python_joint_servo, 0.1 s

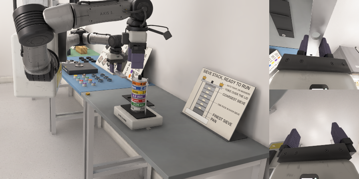R joints -1 122 17 101 125 -97 19, 386 -470 483, 0 0 -100, 0 -100 0, 94. L joints 86 77 -82 129 92 -95 -18, 379 357 242, 0 0 -100, -94 -34 0, 34. Torso joints 353. Base. Camera 245 -1536 721, 13 95 -30, 99 -12 5
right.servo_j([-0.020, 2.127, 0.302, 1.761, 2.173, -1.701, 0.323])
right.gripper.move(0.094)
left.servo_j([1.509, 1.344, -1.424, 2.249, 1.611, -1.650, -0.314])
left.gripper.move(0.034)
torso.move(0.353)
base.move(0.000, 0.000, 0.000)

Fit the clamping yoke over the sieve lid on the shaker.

left.servo_j([1.560, 1.205, -1.379, 2.210, 1.678, -1.720, -0.207])
left.gripper.move(0.024)
